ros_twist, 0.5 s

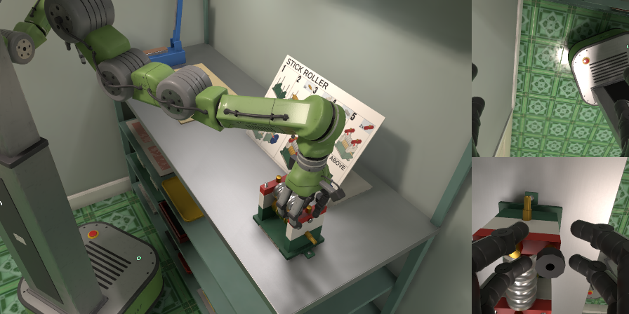R 63 -786 159, 0 0 -100, -91 41 0, 37, tips 18 -27 146, 18 26 147, -18 26 147, -18 -27 146. L 418 256 161, 0 0 -100, -38 -92 0, 126, tips 18 74 147, 18 -74 147, -18 -74 147, -18 74 147. Base. Camera -535 -936 809, 68 36 -63, 48 -88 2

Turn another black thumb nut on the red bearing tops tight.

right_twist: {linear: {x: 0.002, y: 0.000, z: 0.000}, angular: {x: 0.00, y: 0.01, z: 0.09}}
right_gripper: {position: 0.037}
right_thumb: {thumb_x: 0.000, thumb_y: 0.000, thumb_z: 0.000}
right_index: {index_x: 0.000, index_y: 0.000, index_z: 0.000}
right_middle: {middle_x: 0.000, middle_y: 0.000, middle_z: 0.000}
right_ring: {ring_x: 0.000, ring_y: 0.000, ring_z: 0.000}
left_twist: {linear: {x: 0.000, y: 0.000, z: 0.000}, angular: {x: 0.00, y: 0.00, z: 0.00}}
left_gripper: {position: 0.126}
left_thumb: {thumb_x: 0.000, thumb_y: 0.000, thumb_z: 0.000}
left_index: {index_x: 0.000, index_y: 0.000, index_z: 0.000}
left_middle: {middle_x: 0.000, middle_y: 0.000, middle_z: 0.000}
left_ring: {ring_x: 0.000, ring_y: 0.000, ring_z: 0.000}
cmd_vel: {linear: {x: 0.000, y: 0.000}, angular: {z: 0.000}}
